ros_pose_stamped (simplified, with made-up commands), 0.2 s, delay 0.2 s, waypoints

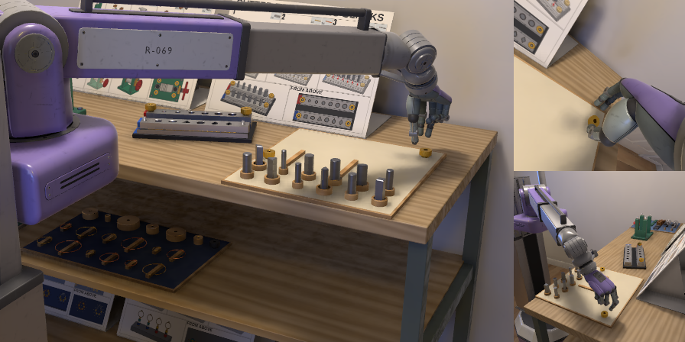R 779 -412 57, 0 0 -100, 100 -9 0, 38, tips 15 21 122, 24 74 123, 6 75 123, -8 31 78, -18 32 70. Base. Camera -864 -854 626, 83 42 -37, 45 -89 1
pose: {position: {x: 0.7786, y: -0.4121, z: 0.0568}, orientation: {x: 0.737, y: 0.675, z: -0.002, w: 0.000}}
gripper: {position: 0.0380}
thumb: {thumb_x: 0.0146, thumb_y: 0.0213, thumb_z: 0.1217}
index: {index_x: 0.0237, index_y: 0.0741, index_z: 0.1226}
middle: {middle_x: 0.0059, middle_y: 0.0745, middle_z: 0.1227}
ring: {ring_x: -0.0084, ring_y: 0.0315, ring_z: 0.0783}
little: {little_x: -0.0178, little_y: 0.0319, little_z: 0.0699}
base: {forward: 0.0000, left: 0.0000, turn_left: 0.000}

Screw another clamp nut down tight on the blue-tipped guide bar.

pose: {position: {x: 0.7791, y: -0.4277, z: 0.0545}, orientation: {x: 0.707, y: 0.707, z: 0.001, w: 0.002}}
thumb: {thumb_x: 0.0147, thumb_y: 0.0212, thumb_z: 0.1217}
index: {index_x: 0.0237, index_y: 0.0742, index_z: 0.1225}
ring: {ring_x: -0.0084, ring_y: 0.0311, ring_z: 0.0772}
little: {little_x: -0.0175, little_y: 0.0322, little_z: 0.0704}
base: {forward: 0.0002, left: 0.0002, turn_left: 0.000}
